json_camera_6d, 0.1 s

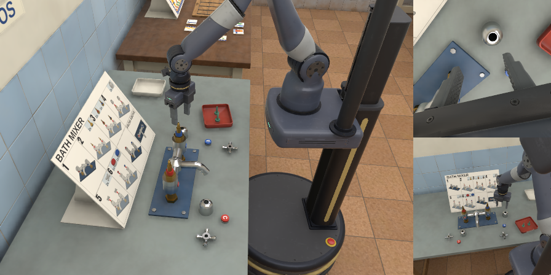R -89 -74 1278, -2 75 66, 56 -54 63, 60. Base. Camera 1732, 2 -75 -66
{"arm": {"position": [-0.089, -0.074, 1.278], "rotation": [-0.829, -0.383, 0.407, 0.558, -0.538, 0.632], "gripper": 0.060}, "base": [0.000, 0.000, 0.000]}

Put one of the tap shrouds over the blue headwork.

{"arm": {"position": [-0.090, -0.063, 1.320], "rotation": [-0.974, -0.163, 0.155, 0.224, -0.640, 0.735], "gripper": 0.060}, "base": [0.000, 0.000, 0.000]}
